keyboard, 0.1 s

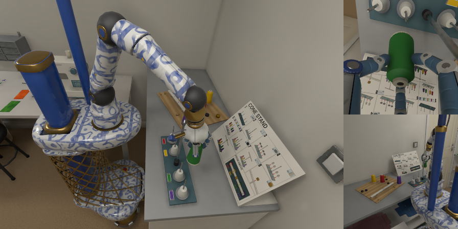R 150 527 412, 23 97 5, 15 -8 98, 39, tips 0 -27 146, 24 13 146, -24 13 146. Base. Camera 1603, 6 66 75, 100 -9 0

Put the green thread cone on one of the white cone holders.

> a15 r1 s2 i1 e2 l2 x15
